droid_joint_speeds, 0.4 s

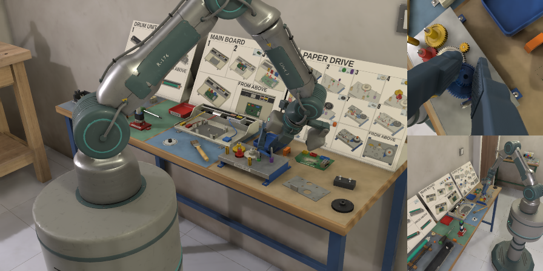R joints 54 43 105 43 55 80, 427 -315 63, 33 50 -80, 29 -86 -42, 18. Torso joints 219. Base. Camera -778 -559 741, 83 31 -46, 33 -94 -6

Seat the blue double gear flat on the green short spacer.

[-0.01, -0.11, 0.00, -0.07, 0.08, 0.11, 0.85, 0.000, 0.000, 0.000, 0.000]
